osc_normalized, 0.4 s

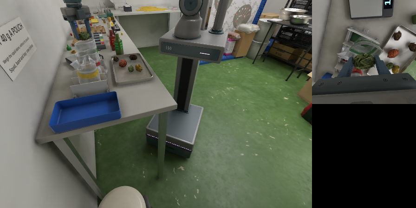R 393 -439 1023, 0 0 -100, -96 29 0, 54. Base. Camera 938 191 1236, -69 -30 -66, -40 92 0

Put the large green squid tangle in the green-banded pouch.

[-0.011, -0.043, -0.356, 0.001, 0.002, 0.017, 0.04, 0.000, 0.000, 0.000]
